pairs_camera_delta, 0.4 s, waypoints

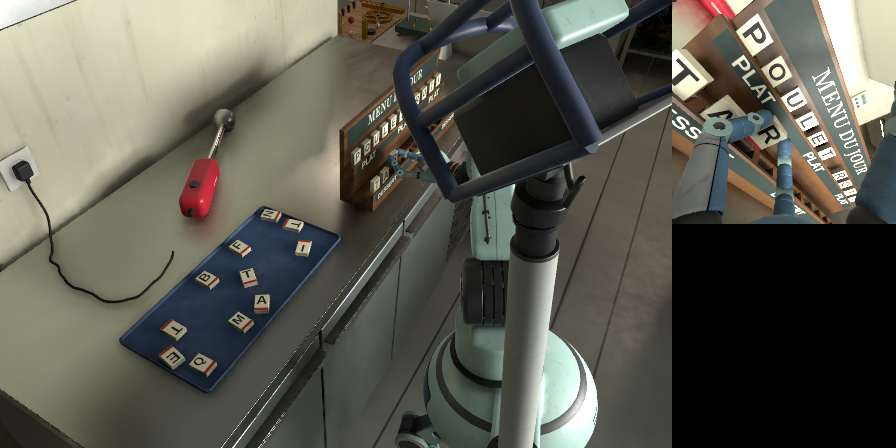R 163 -193 1505, -82 -38 42, 50 -84 21, 92, tips 0 -24 146, 98 57 127, -22 13 147. Base. Camera 971, -1 -75 -66

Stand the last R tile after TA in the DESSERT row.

position x=+1 y=+8 z=+7 rotation rx=+1.4 ry=-0.3 rz=-1.4 grip=-15 thumb thumb_x=+0 thumb_y=+6 thumb_z=-3 index index_x=+0 index_y=+0 index_z=+0 middle middle_x=+6 middle_y=-9 middle_z=-4
